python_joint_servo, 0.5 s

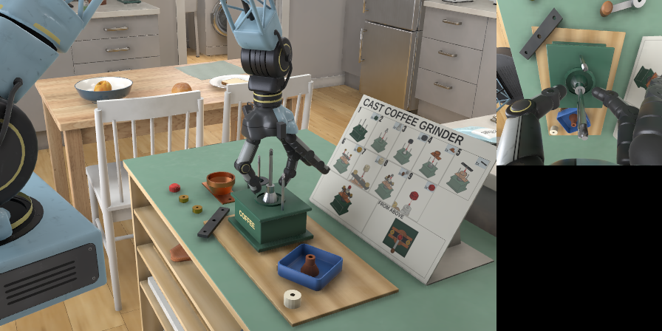R joints -11 40 5 108 -9 31 35, 686 154 922, 4 -2 -100, 97 -22 4, 44, tips 0 -35 176, 30 121 160, 0 33 178, -30 124 158. Torso joints 565. Camera -69 -703 1445, 58 71 -39, 78 -63 0
arm.servo_j([-0.185, 0.690, 0.087, 1.882, -0.161, 0.545, 0.613])
arm.gripper.move(0.044)
arm.move_thumb(0.000, -0.035, 0.176)
arm.move_index(0.030, 0.121, 0.160)
arm.move_middle(0.000, 0.033, 0.178)
arm.move_ring(-0.030, 0.124, 0.158)
torso.move(0.565)

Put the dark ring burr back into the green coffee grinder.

arm.servo_j([-0.172, 0.611, 0.154, 1.779, -0.163, 0.739, 0.563])
arm.gripper.move(0.058)
arm.move_thumb(0.000, -0.043, 0.176)
arm.move_index(0.030, 0.125, 0.157)
arm.move_middle(0.000, 0.041, 0.178)
arm.move_ring(-0.030, 0.125, 0.157)
